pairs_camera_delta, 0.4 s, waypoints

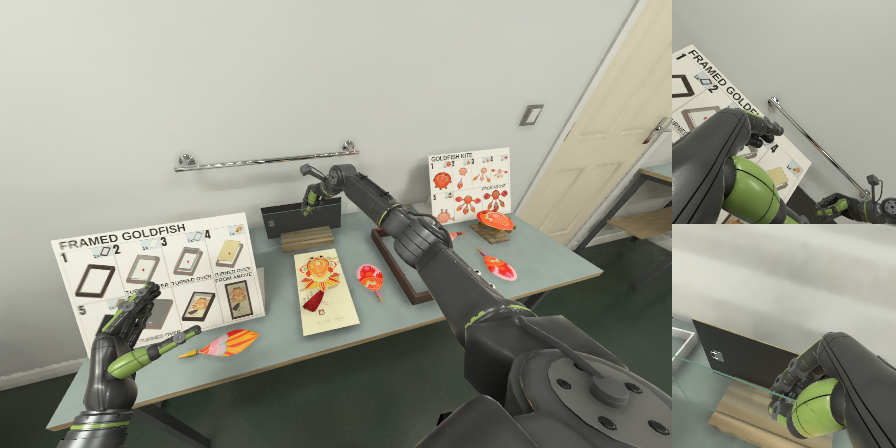R -108 -46 790, -45 78 43, -27 -58 77, 0, tips 15 38 124, 21 50 125, 4 51 125, -12 50 122, -28 50 109. L -284 147 383, 55 -58 60, 81 54 -23, 96, tips 15 12 123, 21 -106 124, 4 -106 125, -13 -107 122, -28 -104 102. Base. Camera 603, 0 -80 -60

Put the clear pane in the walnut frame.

R: position x=+25 y=-37 z=-35 rotation rx=-2.5 ry=+3.7 rz=+4.7 grip=+1 thumb thumb_x=+1 thumb_y=+12 thumb_z=-5 index index_x=-1 index_y=-5 index_z=-2 middle middle_x=+0 middle_y=-2 middle_z=-1 ring ring_x=+0 ring_y=-3 ring_z=-1 little little_x=+1 little_y=-1 little_z=-1 | L: position x=+1 y=+0 z=-1 rotation rx=+0.1 ry=+0.0 rz=+0.0 | base forward=+0 left=+0 turn_left=+0.0
